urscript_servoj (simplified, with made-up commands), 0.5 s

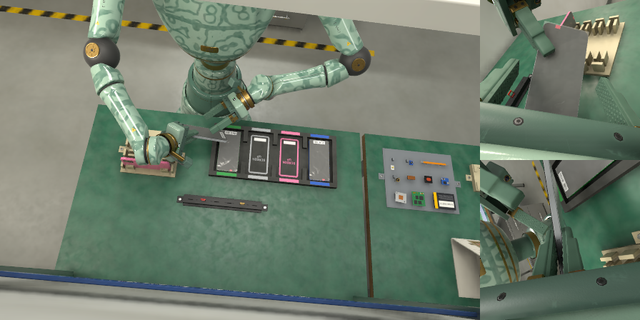R joints 67 10 -80 50 -103 110 -69, 428 -11 146, -60 45 -66, 67 -17 -72, 8. L joints 40 48 -90 118 -37 -28 -123, 374 37 143, 57 -76 -32, -73 -30 -61, 98. Torso joints 419. Base. Camera 862 115 1131, -35 3 -94, -12 99 8
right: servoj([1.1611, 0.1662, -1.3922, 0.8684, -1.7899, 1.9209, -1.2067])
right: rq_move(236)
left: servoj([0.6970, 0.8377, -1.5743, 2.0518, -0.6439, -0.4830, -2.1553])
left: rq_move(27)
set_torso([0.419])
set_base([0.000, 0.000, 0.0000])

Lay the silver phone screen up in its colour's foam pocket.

right: servoj([1.1610, 0.1665, -1.3915, 0.8678, -1.7881, 1.9227, -1.2085])
right: rq_move(254)
left: servoj([0.7135, 0.7419, -1.5705, 1.9414, -0.6376, -0.4651, -2.1537])
set_base([0.000, 0.000, 0.0001])
